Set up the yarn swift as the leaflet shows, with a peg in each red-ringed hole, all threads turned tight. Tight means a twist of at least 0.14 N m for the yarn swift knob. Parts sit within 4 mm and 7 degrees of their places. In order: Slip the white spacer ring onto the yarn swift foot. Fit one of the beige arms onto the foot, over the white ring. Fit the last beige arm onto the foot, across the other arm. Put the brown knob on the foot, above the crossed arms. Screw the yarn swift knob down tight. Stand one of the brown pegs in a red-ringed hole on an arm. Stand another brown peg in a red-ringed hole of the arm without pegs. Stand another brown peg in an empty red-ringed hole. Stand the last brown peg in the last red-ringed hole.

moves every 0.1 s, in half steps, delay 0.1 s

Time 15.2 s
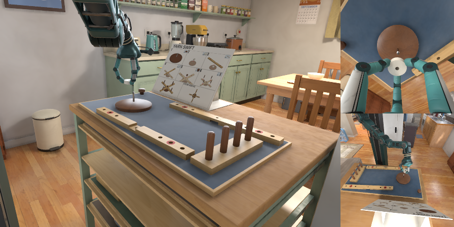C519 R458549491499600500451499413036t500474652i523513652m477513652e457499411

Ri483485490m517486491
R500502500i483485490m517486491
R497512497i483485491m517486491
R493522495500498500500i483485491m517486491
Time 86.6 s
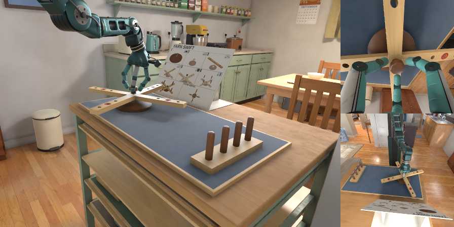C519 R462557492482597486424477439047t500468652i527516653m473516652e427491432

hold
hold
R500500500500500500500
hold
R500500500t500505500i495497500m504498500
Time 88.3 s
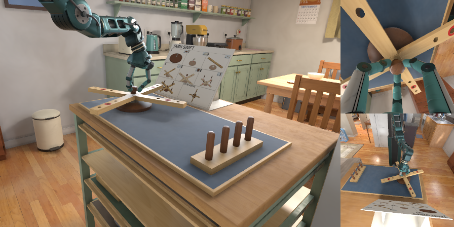C519 R462557491477597501403477500030t500476652i520512652m480512652e427490433

R497498495498622501500t500515494i483490491m517490491
R497498495498622501500
R497500495501624502500
R496498495501624502500
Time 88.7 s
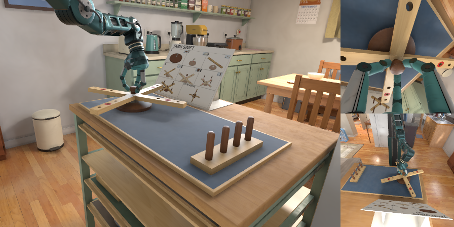C519 R462558491486597517438478575030t500476652i520511652m480512652e428486436

R494498496500624500500
R495500498498622501500
R495498498499624503500
R496498500501624502500
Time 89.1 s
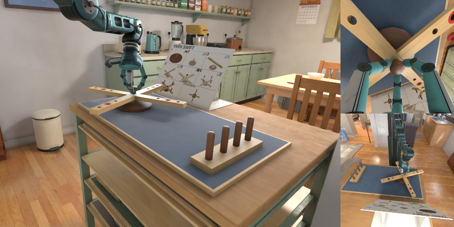C519 R462558491505597522517477596030t500476652i520511652m480512652e430483438

R494500501501624502500
R495498503501624502500
R496498502503624501500
R497500504502624499500
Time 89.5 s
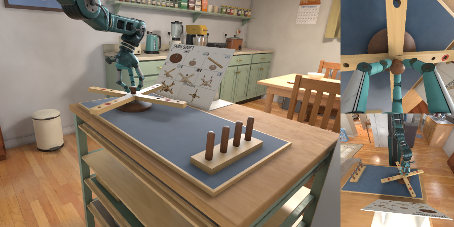C519 R462558491520598510585478548030t500477652i520512652m480512652e432482438

R497500504502624499500
R500500504502624499500
R500498504503624501500i482491491
R502498504502624499500i482491491
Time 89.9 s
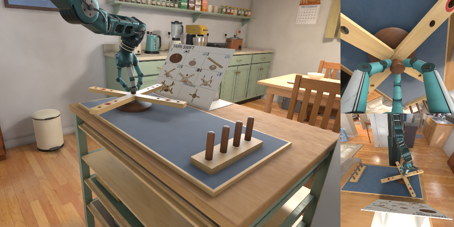C519 R461558491521597491591477465030t500477652i520512652m480511652e432485435

R502500504502624499500i482491491
R504500503501624497500i482491491
R504498503501624497500i482491491
R505500502501616497500i482491491
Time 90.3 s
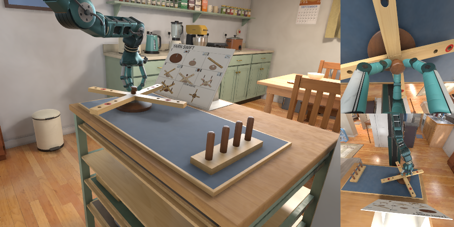C519 R462558491506597477532477408030t500476652i520512652m480511652e430489432

R504500500503598496500i482491491
R503498501503568496500i482491491
R501498502501534497500t500512495i484493493m514492493
Rt500514494i482492492m515491492
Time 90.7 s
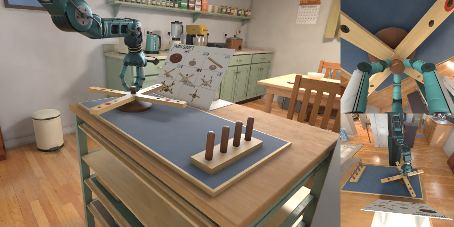C519 R462558492493597478473477406030t500476652i520512652m480511652e428491431

Rt500512495i484493493m514492493
Rt500510496i487495494m511494494
Ri486495494
Ri486495494
Ri486495494
Ri486495494
Ri486495494
Ri486495494
Rt500511495i484494493m513493494
Rt500509496i487495495m511494495
Rt500503499i496498499m504498499
R501500502500494500500t500499500i501500500m499500500
R499500503500468500500t500499500i501501500m499501500
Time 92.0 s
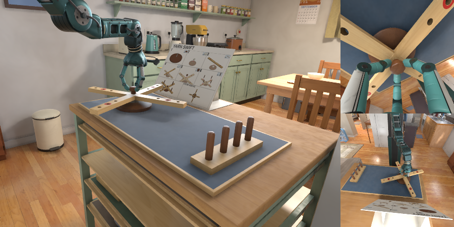C519 R462558492494597478472478407031t500476652i521512653m480512652e427491431

R498500501500438500500t500498500i501501500m499501500
R497500499500408500500t500497500i501501499m498501499
R496500497498388501500t500494500i505503499m495503500
R495500498500378500500m495503500
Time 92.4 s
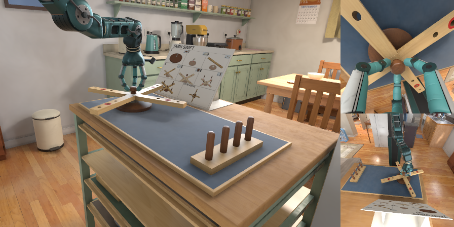C519 R462558492503597478510477403036t500474652i523513653m478513652e428490431

R495500498501376502500
R496500497501378502500
R498500496500376500500t500499500
R500502496500376500500
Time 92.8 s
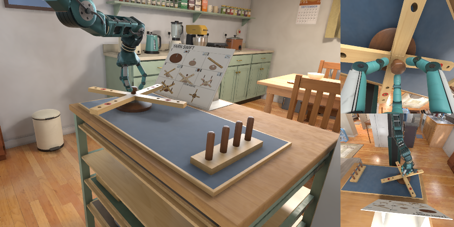C519 R461557492519597487580477445046t500469652i528516652m473516652e431487433

R500500496500376500500
R500498496500378500500
R500498496500376500500
R503500496498376501500
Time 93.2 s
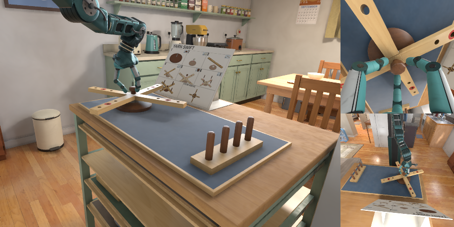C519 R461558491522597507594477527047t500468652i528516652m473516652e432484436

R503500496498376501500
R504498500500378500500
R504500498500376500500
R503500501499376498500
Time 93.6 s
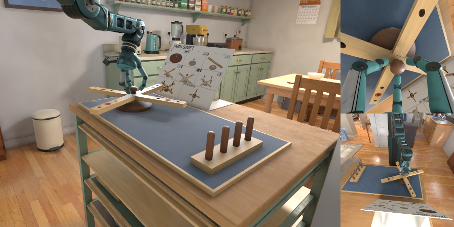C519 R462558491509597521540477589047t500468652i528516652m473516652e432482439

R503500501499376498500
R504500503500376500500
R503500501500376500500
R501500502500376500500
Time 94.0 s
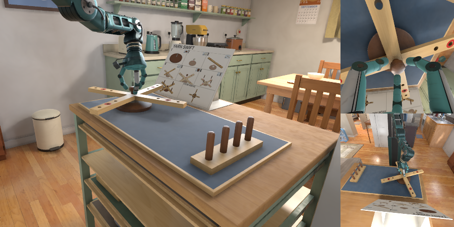C519 R462558491490597520457477587047t500468652i528516652m473516652e430484438

R502500504500378500500
R502500504500378500500
R500500504502376499500
R499500503502376499500
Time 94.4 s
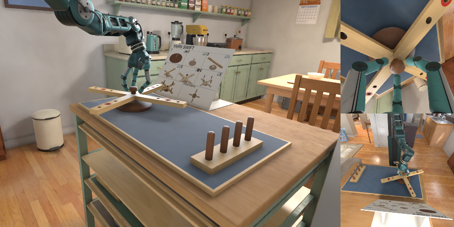C519 R462558491477597505405477523047t500468652i528516652m473516652e428487435

R499500503502380499500
R499500503502394499500
R501502502501416497500
R501500502501450497500
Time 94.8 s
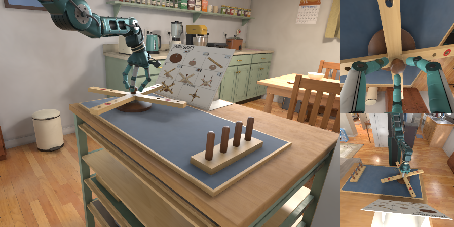C519 R462558492481597487420477445047t500468652i528516652m473516652e427490432

R500500500500480500500
hold
hold
hold
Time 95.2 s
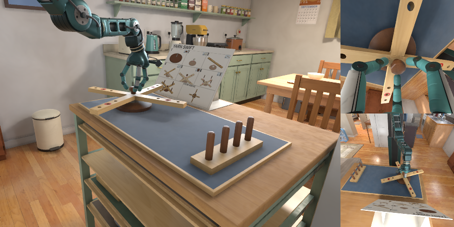C519 R462558492485597484434478428047t500468652i528516652m473516652e427491431

hold
R499500498
hold
R499500498
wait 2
R502500499500502500500t500504500i496498500m504498500
hold
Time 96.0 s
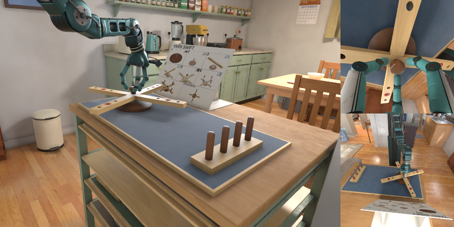C519 R462558491485597484434478428047t500468652i528516652m473516652e427491431

R500500500500502500500t500504500m504498500
R500500500500502500500t500504500i496498500m504498500
Rt500504500i496498500m504498500
R500500500500506500500t500504500i496498500m504498500
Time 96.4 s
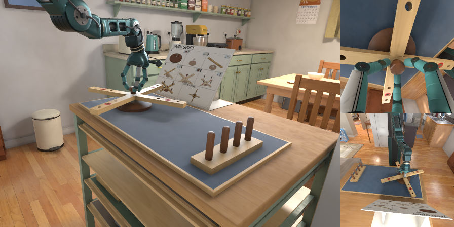C519 R462558491484597484433478429036t500474652i523513652m478513652e427491431

R501500497500530500500t500502500i496498500m499500500
R501500497500560500500i498499499m503498499
R500500496500592500500t500507497i492495496m510494496
R500500496500612500500t500510495i488493494m514492493
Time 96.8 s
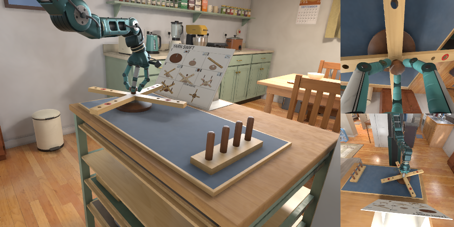C519 R462558491480597489416477451033t500475653i521512652m478513653e427491431

R500500496500622500500t500511495m514492493
R500498496498622501500t500512496i487493494m515491493
R500498496498624501500t500513495i485492493m517490492
R498498496500624500500i485491492m518490491
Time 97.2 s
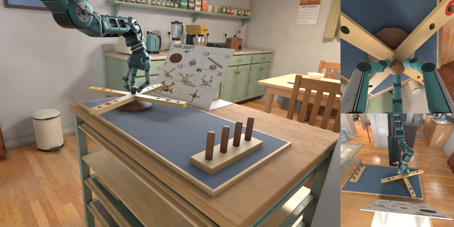C519 R462558491478597507408477532030t500476652i520511652m479512652e427489434

R498498496500624500500
R496498497500624500500
R496498497500624500500
R496498497500624500500
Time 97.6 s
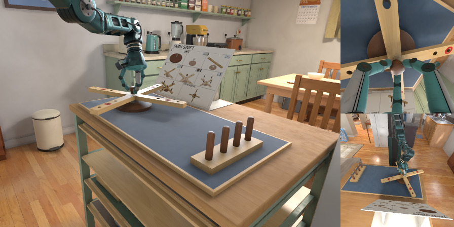C519 R462558491493597522466477591030t500477652i520511651m479512652e429485437

R497498499501622502500
R496498500501622502500
R496498500501624502500
R498498501501624502500
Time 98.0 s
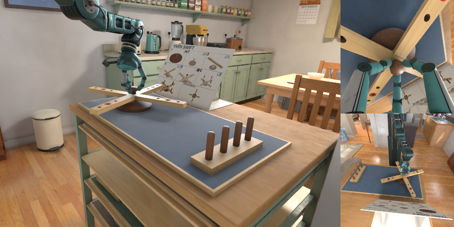C519 R461558491512597520547477585030t500477652i520511651m479512652e431482438

R498498501501624502500
R499498503500624500500
R499500503500624500500
R499498503502624499500
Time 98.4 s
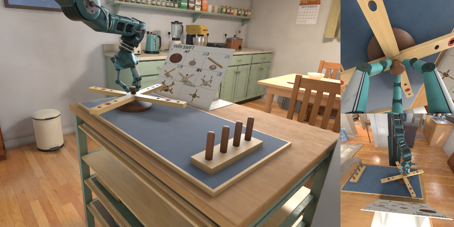C519 R461558491522597503596477518030t500477652i520511651m479512652e432483437

R501498502502624499500
R501500502502626499500
R503500501502626499500
R503498501504624498500
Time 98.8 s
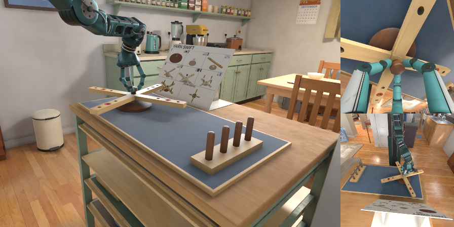C519 R462558491517597484575477438030t500477652i520511651m480512652e431486434

R503498501501624497500
R503500501501622497500
R502500499501608497500
R502498499501586497500
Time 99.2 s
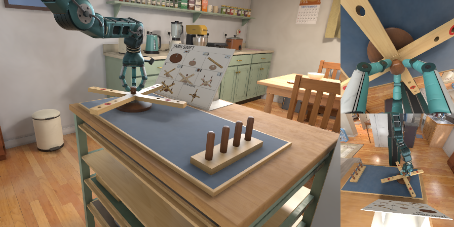C519 R462558492499597477501477403030t500476652i520511651m480512652e429490432

R502498499501550497500
Rt500514494m516489491
Rm517489491
Rt500511495i487493494m514490492
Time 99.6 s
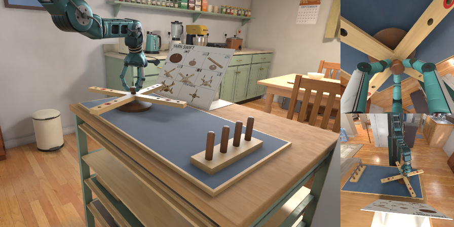C519 R462558491493597478472477407030t500476652i520511651m480512652e428491431

Rt500509497i490494496m511492495
Rt500503499i496498499m504497499
R498498501500494500500t500499500i501500500m499500500
R498500501500468500500t500499500
R496500500500438500500t500498499i501501499m499501499
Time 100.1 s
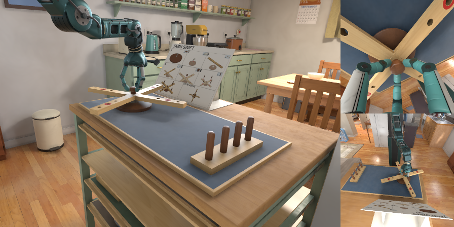C519 R462558491494597478473478406032t500475652i521512652m479512653e428491431

R496500500500408500500t500498500i501501500m498501500
R497500499500388500500t500495500i504503500m495503500
R497500499500380500500t500495500i505503500m495503500
R496500497500376500500
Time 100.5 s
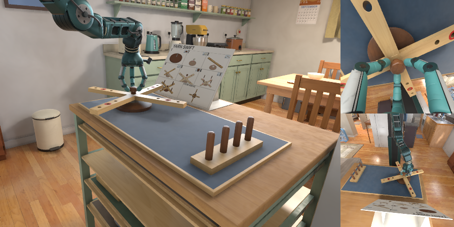C519 R461558491507597478530477407038t500472652i523514652m477514652e429490431

R496500497500376500500t500499500
R498498496500376500500
R500500496500376500500
R500500496498376501500
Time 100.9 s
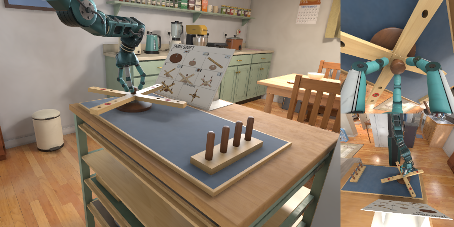C519 R461558491522597492590477464046t500469652i527516652m473516652e431487434

R501500497498378501500
R501498497498378501500
R503500496500376500500
R503498496500376500500
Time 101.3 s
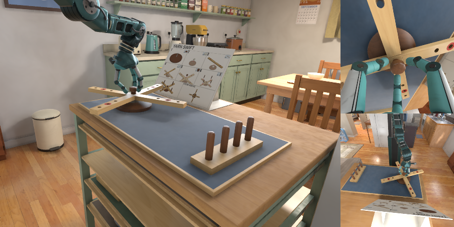C519 R461558491520597511586477546046t500469652i528516652m473516652e432483437

R503500496498378501500
R503498501498378501500
R503500501500376500500
R503500501500376500500
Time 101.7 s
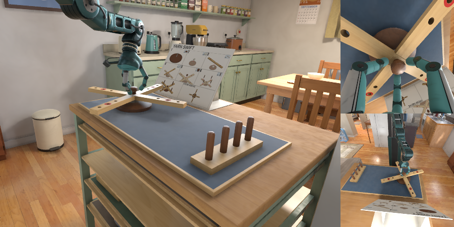C519 R462558490505597522520477595046t500469652i528516652m473516652e431482439

R503500501500376500500
R504500503500376500500
R503502501499376498500
R502500504499376498500
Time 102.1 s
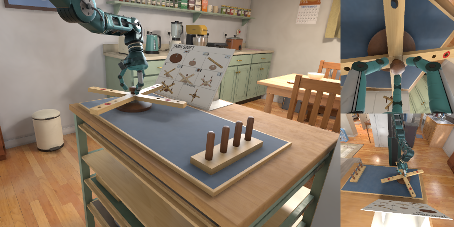C519 R462558491485597518439477576046t500469652i528516652m473516652e429485437

R502500504500378500500
R500500504500376500500
R499500503502376499500
R499500503502380499500
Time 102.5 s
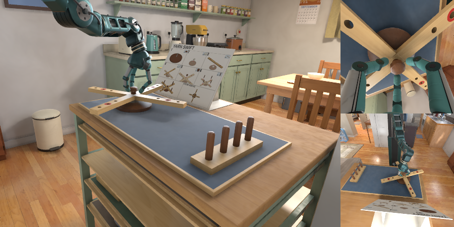C519 R462558491477597500403477501046t500469652i528516652m473516652e427489434

R499500503500394500500
R499500503500414500500
R501500502502450499500
R502500499
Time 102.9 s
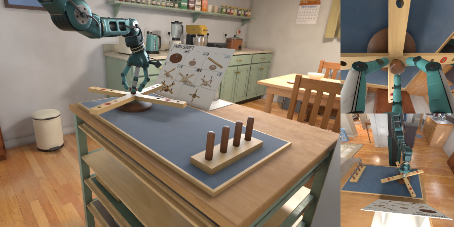C519 R462558491483597484428477434046t500469652i528516652m473516652e427491432

R499500498500498500500
hold
Rt500502500i498499500m502499500
Rt500504500i497498500m504498500
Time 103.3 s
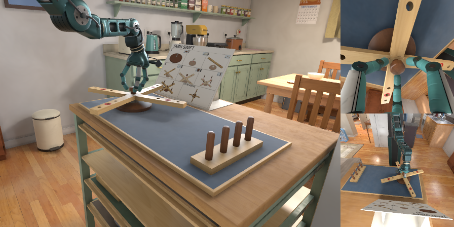C519 R462558491485597484434478429046t500469652i528516652m473516652e427491431

R500498500498502501500
Rt500504500i497498500m504498500
R499498498500502500500t500504500i497498500m504498500
R499500498t500504500i497498500
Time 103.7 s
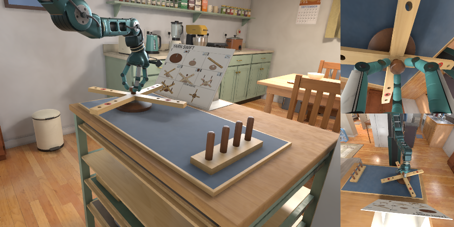C519 R462558491484597483433477429037t500474652i524514652m477513652e427491432

R499500498500508500500t500501500i497498500m504498500
R499500498500532500500t500499500i497498500m499500500
R501502497500560500500i497498500
R503502496500590500500t500503499i498499499m503498499
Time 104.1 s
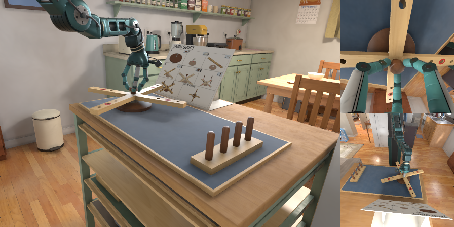C519 R462558491482597486423477440034t500473653i521512652m478512652e427491431

R502500495500610500500t500509497i493496497m510494496
R500498496500620500500t500514495i487493494m516490493
R500500496499624498500t500515494i485491492m519489491
R498500496497624499500
